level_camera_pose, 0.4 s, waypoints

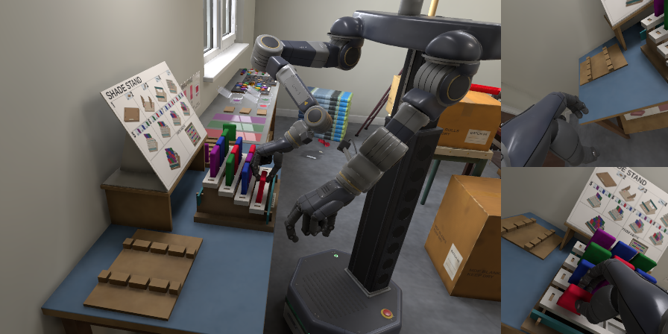R 62 496 862, -17 97 -15, -98 -15 16, 12, tips 15 32 124, 24 59 125, 6 59 125, -10 43 56, -22 41 51. L 154 462 566, 0 100 0, 98 0 18, 58, tips 15 -10 124, 24 -84 126, 7 -83 126, -10 -40 66, -21 -39 60. Base. Camera 644, 2 47 88, 100 -5 0
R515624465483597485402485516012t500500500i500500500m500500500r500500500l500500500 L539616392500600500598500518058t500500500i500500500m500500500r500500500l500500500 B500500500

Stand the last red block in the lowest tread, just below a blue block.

R515625465483597485402485516014t500498500i500502500m500502500l501499501 Ll501500500
